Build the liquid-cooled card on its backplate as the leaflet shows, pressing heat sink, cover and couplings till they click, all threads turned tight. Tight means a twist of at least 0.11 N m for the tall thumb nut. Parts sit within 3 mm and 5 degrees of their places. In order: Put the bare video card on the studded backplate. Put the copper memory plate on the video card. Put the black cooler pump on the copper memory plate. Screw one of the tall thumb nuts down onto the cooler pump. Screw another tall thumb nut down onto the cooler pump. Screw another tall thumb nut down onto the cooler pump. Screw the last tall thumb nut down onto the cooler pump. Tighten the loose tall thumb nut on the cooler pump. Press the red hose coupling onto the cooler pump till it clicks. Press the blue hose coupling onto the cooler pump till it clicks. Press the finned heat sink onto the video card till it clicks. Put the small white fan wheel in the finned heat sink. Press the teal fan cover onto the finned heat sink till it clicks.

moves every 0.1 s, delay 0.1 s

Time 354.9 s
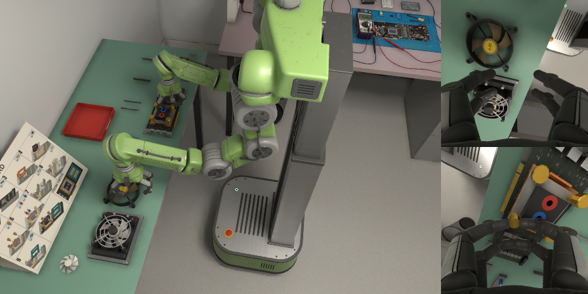C556 R444816524499600507402501481014t518485631i518515631m482506630r482494630e519774515 L422798409500600500600500506061t518538641i518462640m482461640r482539640e494763415

R510501500501558500500
R509501499501555500500
R507501498500541500500
R504501498500526500500
R502501499500512499500
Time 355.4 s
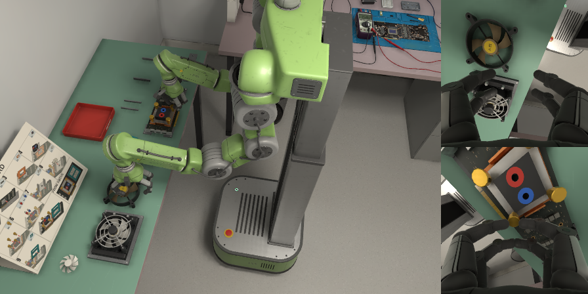C556 R448816523505600505430500572014t518485631i518514631m482506630r482494630e519775515 L422798409500600500600500506061t518538641i518462640m482461640r482539640e494763415

R501501500500504499500
hold
hold
R501500500500500500500
hold
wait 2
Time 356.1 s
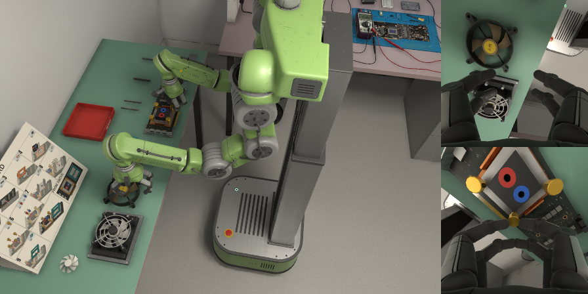C556 R449816522506600504439501579014t518485631i518514631m482506630r482494630e519775515 L422798409500600500600500506061t518538641i518462640m482461640r482539640e494763415

R501499500
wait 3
R501500500m500492495r500508495
R501501501500498500500t500504498i500494497m500497498r500503498
R500501502500492500500t500499500i500500501m500501500r500499500
R498501504501473500500i500501500m500503500r500497500
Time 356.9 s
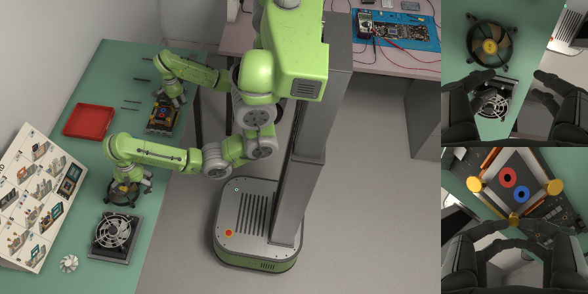C556 R449816522506600504438501578014t518485631i518514631m482506630r482494630e519775515 L422798409500600500600500506061t518538641i518462640m482461640r482539640e494763415

R496501505501454500500t500498500i500502500m500503500r500497500
R494501504500445500500t500497500i500503500m500503500r500497500
R492500502500442500500t500496500i500504500m500504500r500496500
R492500501500443500500i500505500m500509501r500491501
R492499499500443500500t500500499i500503500
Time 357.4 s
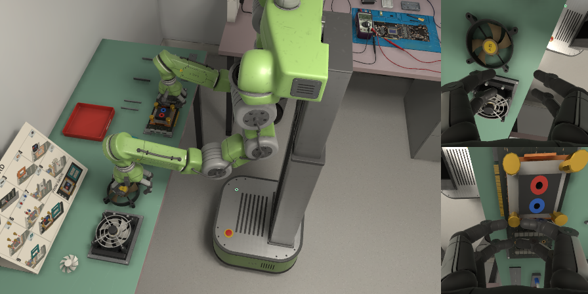C556 R445816524501600507400501508020t518481631i518517631m482510630r482490630e519774515 L422798409500600500600500506061t518538641i518462640m482461640r482539640e494763415

R493499497500443500500i500500499
R494499495500443500500t500502500i500498500m500502500r500498500
R496500493500443500500
R497500492500442500500i500498500
R498499492500443500500
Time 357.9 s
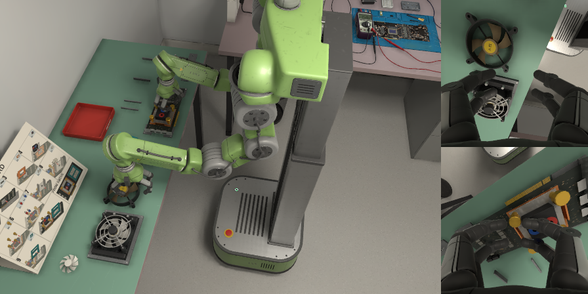C556 R441816522495600505447501415021t518482631i518519631m482517631r482482631e519773515 L422798409500600500600500506061t518538641i518462640m482461640r482539640e494763415

R500499492499443500500
R502499491499443500500
R504499492500443500500
R506500493500443500500
R507500494500442500500
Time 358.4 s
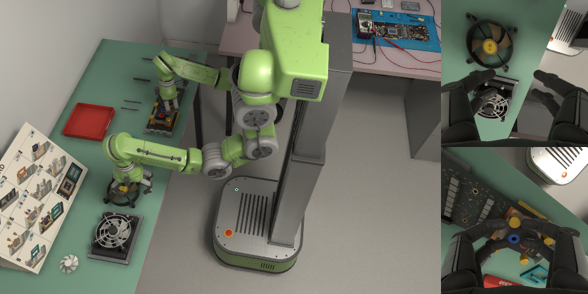C556 R441816518494600497541500409020t518482631i518518631m482517631r482483631e520771515 L422798409500600500600500506061t518538641i518462640m482461640r482539640e494763415

R508499496500443500500
R509499497500443500500
R510500499499442500500
R510500501499442500500
R509499503500443500500
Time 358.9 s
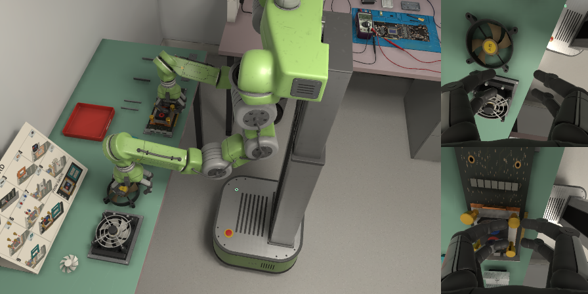C556 R445816515500600493600500506020t518482631i518518631m482517631r482483631e521768515 L422798409500600500600500506061t518538641i518462640m482461640r482539640e494763415

R508499504500443500500
R507500506500443500500
R506499507500446500500
R504499506500459500500
R502500504500475500500
